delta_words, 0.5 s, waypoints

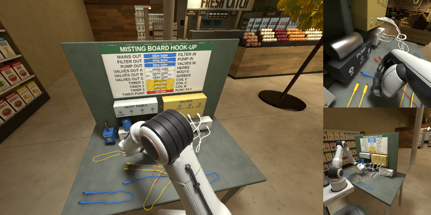R -64 743 539, -6 89 46, 97 -5 23, 12, tips 24 43 155, 25 92 157, 9 61 105, -14 57 94, -30 56 84. Base. Camera 1584, 0 59 81, 100 0 0

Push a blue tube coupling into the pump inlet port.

R left 5 down 28 away 30 ccw 1 tipleft 3 close 1t500500500i500500500m500500500r500500500l500500499 B500500500
